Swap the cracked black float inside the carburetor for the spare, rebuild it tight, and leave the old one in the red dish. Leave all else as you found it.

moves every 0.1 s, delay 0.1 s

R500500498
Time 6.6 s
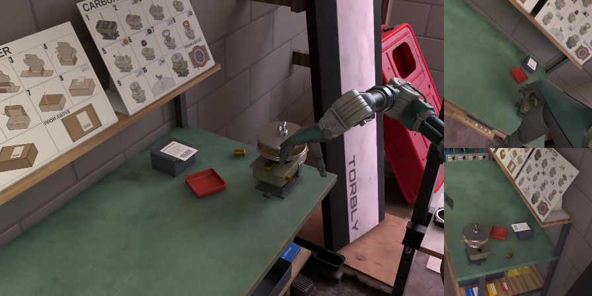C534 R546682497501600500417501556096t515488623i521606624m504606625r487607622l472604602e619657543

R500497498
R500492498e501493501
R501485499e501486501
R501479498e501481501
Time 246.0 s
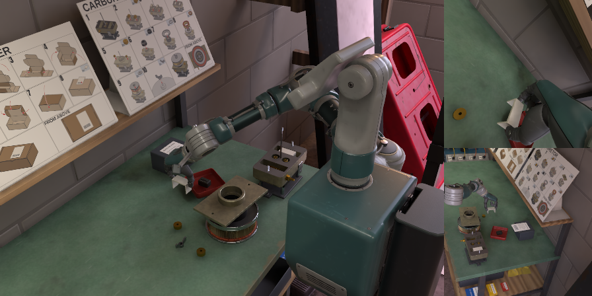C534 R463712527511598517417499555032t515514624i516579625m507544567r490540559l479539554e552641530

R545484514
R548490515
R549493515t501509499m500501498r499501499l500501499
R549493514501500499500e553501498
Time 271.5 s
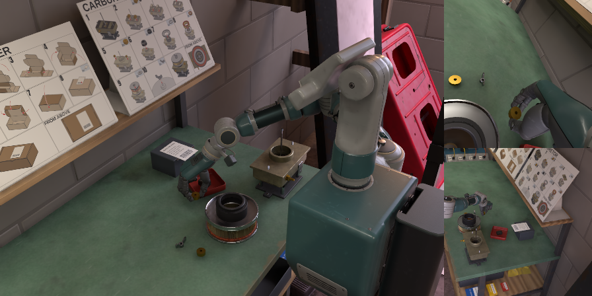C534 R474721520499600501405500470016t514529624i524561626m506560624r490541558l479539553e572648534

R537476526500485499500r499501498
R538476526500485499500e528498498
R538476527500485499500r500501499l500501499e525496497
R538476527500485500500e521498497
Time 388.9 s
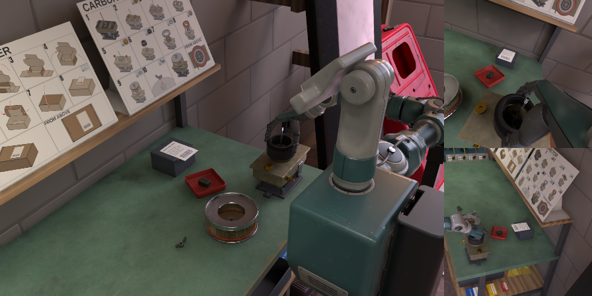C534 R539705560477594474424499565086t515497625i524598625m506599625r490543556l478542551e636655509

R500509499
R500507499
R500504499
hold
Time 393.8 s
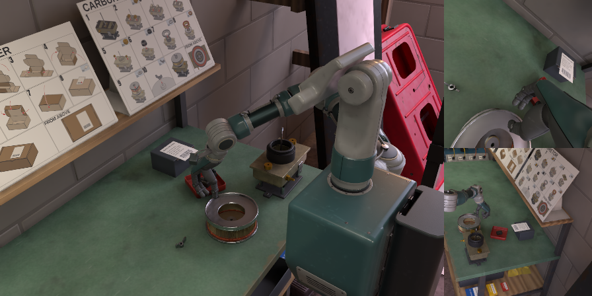C534 R482723520523595480428531562028t515525624i524568625m506568625r490540566l479539560e566642533

R501505500e500499500
R502511501
R502514501
R501515500
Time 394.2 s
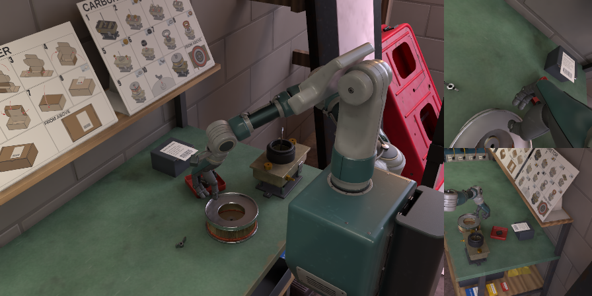C534 R483725521523595480428530562028t515525624i524568625m506568625r490540566l479539560e566642533

R500510499
hold
hold
hold
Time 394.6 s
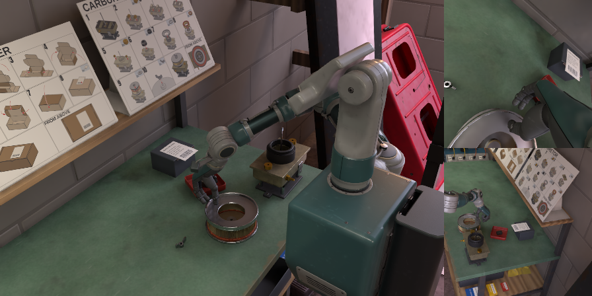C534 R483730521523595480428530562028t515525624i524568625m506568625r490540566l479539560e565644533

hold
Rt500504500i500497500m500497500
Rt500506500i500495500m500495500
Rt500506500i500495500m500495500
Rt500505500i500495500m500495500
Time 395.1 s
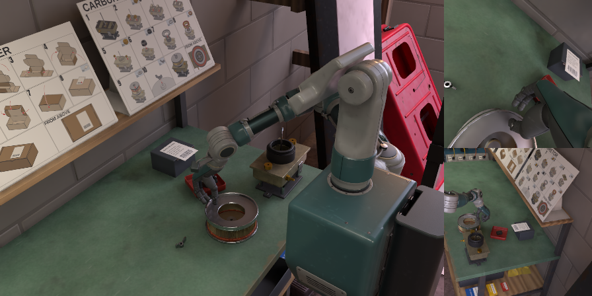C534 R483730521523595480428530562020t515530625i524565625m506565625r490540566l479539560e565644533

Rt500505500i500495500m500495500
Rt500505500i500495500m500495500
Rt500506500i500494500m500495500
Rt500507500i500494500m500495500
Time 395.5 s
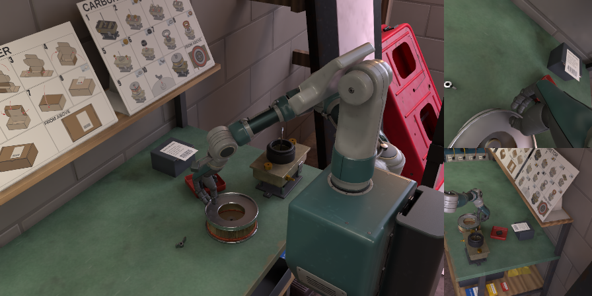C534 R483729521523595480428530562011t515533625i524559626m506558625r490540566l479539560e565644533

Rt500508499i500494500m500495500
Rt500509499i500494500m500494500
Rt501514496i499496498m500496498r500500499
Rt504530487i496488494m499488493r500500497l500500498
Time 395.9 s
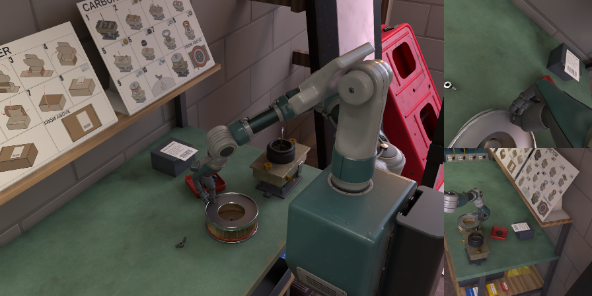C534 R483729521523595480428530562001t515537626i525553626m506554627r490540566l479539560e565644533

Rt507543474i494482489m498481487
Rt507545471i495480488m498479486r500500497l501500497
R501499499t507545472i494478489m498478486r500500497
R501489499i494480490m498478486r500500497l501501498
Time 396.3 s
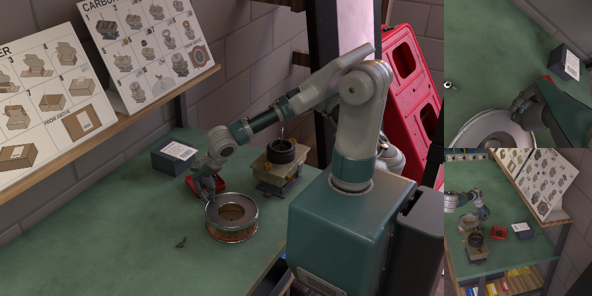C534 R483729521523595480428530562000t514541624i524551624m506554625r490540563l479539557e565644533

R501474499i494479489r500500497l500500498
R500458498r500500497l500500498
R501449498e508477498
R503446501i494480489r500501497l500501498e510475497
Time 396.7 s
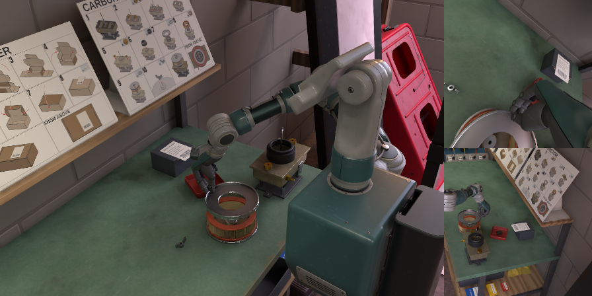C534 R483716521522595480428530562000t514540625i524551625m506553625r490540559l479540554e568640533

R507448506
R515454516500500500500
R522461525501500500500t508545471r499501499l500501498
R528471533501500500500
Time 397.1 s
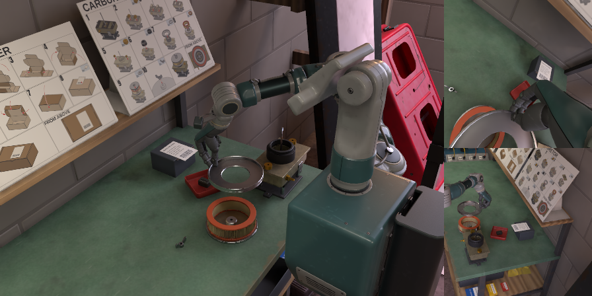C534 R487696527522596481428529563000t514540625i524551625m506553625r490541557l479541553e575632532

R531478537501499501500
R533483539r500502499e533505497
R533485539501500500500e531502495
R532485538501500500500
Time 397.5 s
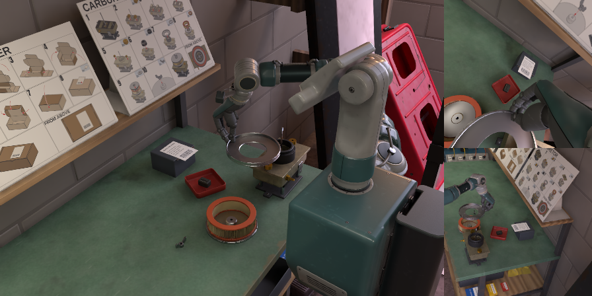C534 R501687544521596482427527562000t514540625i524551625m506553625r490543556l478542551e590633531

R532485538502500500500
R533485539502500501500
R533488538
R530500535501500500500
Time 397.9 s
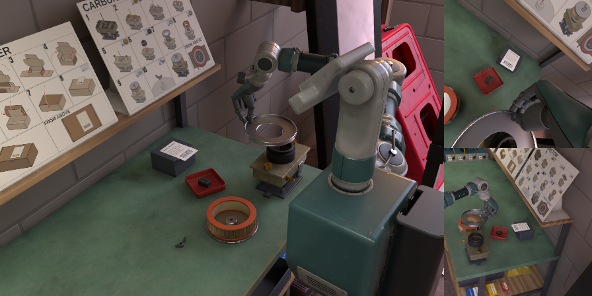C534 R515681561519597484426524563000t514540625i524551625m506553625r490543556l478542551e601635529

R525516530501500500500
R515532518e508508498
R505542506
R500538499
